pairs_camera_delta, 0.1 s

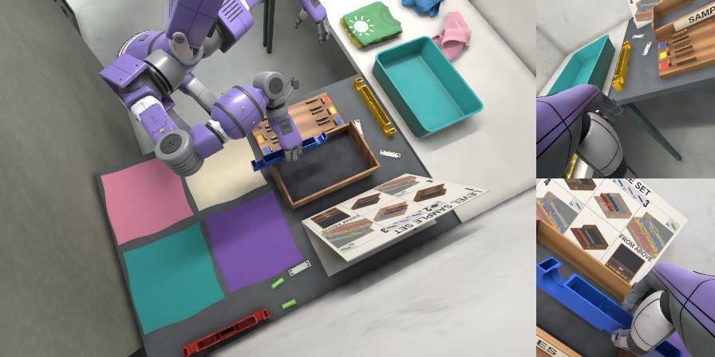R 68 -88 879, 2 41 91, 47 80 -37, 18, tips 16 29 124, 21 63 125, 4 62 125, -12 62 121. L 155 -548 1061, -4 32 95, -80 -58 16, 96, tips 15 12 123, 21 -106 124, 4 -106 125, -13 -107 122. Base. Camera 933, 4 -32 -95

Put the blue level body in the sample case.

R: position x=+26 y=-45 z=+22 rotation rx=+0.1 ry=+0.0 rz=-0.1 grip=-15 thumb thumb_x=-2 thumb_y=+26 thumb_z=-10 index index_x=-1 index_y=-15 index_z=-5 middle middle_x=+0 middle_y=-8 middle_z=-3 ring ring_x=+0 ring_y=-3 ring_z=-1 | L: position x=+0 y=+0 z=+0 rotation rx=-0.1 ry=+0.0 rz=+0.0
